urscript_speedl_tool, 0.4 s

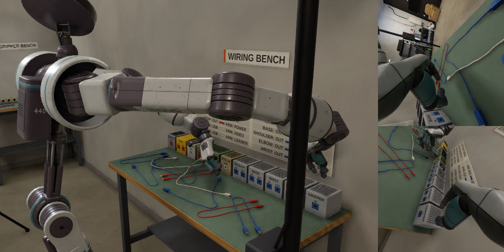R 488 533 1235, 36 92 14, -36 0 93, 14, tips 21 34 153, 23 83 155, 8 54 93. L 137 655 1520, 59 79 -16, 20 5 98, 14, tips 24 -34 133, 26 -83 135, 9 -55 93. Base. Camera 739, 0 27 96, 100 2 0

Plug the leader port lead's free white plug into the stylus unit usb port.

speedl(in_tool([0.000, 0.000, 0.000, 0.00, 0.00, 0.00]), a=5) # right
rq_move(225) # right
set_thumb([0.000, 0.000, 0.000]) # right
set_index([0.000, 0.000, 0.000]) # right
set_middle([0.000, 0.000, 0.000]) # right
speedl(in_tool([-0.056, -0.130, 0.069, 0.20, 0.16, 0.39]), a=5) # left
rq_move(223) # left
set_thumb([0.000, 0.000, 0.000]) # left
set_index([0.000, 0.000, 0.000]) # left
set_middle([0.000, 0.000, 0.000]) # left
set_base([0.000, 0.000, 0.000])
